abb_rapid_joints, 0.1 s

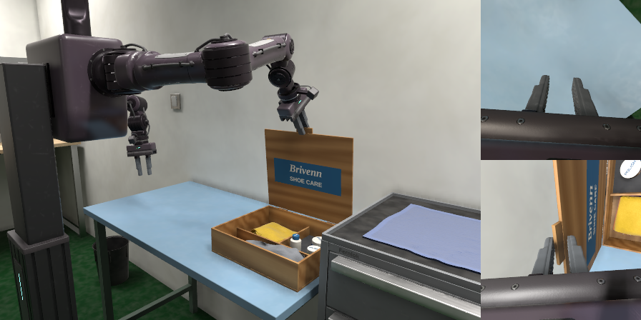R joints 94 82 -81 103 -69 -9 19, 564 -425 391, 57 0 -82, -82 0 -57, 18. L joints 97 62 -122 123 -59 -6 2, 362 216 173, 0 -14 -99, -57 81 -11, 31. Torso joints 860. Base. Camera -363 -1035 523, 71 68 -21, 69 -72 0
T_ROB_R: MoveAbsJ [93.6,81.6,-81.5,102.7,-68.6,-9.1,19.1], vmax, fine, tool0;
T_ROB_R: g_MoveTo 17.6;
T_ROB_L: MoveAbsJ [97.3,62.0,-122.0,122.9,-59.5,-6.5,1.7], vmax, fine, tool0;
T_ROB_L: g_MoveTo 30.9;
Set_torso [859.7];
Set_base [0.0,0.0,0.0];

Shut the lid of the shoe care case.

T_ROB_R: MoveAbsJ [92.0,88.7,-81.3,110.4,-65.0,-9.5,19.4], vmax, fine, tool0;
T_ROB_R: g_MoveTo 14.6;
Set_base [-0.1,0.0,0.0];
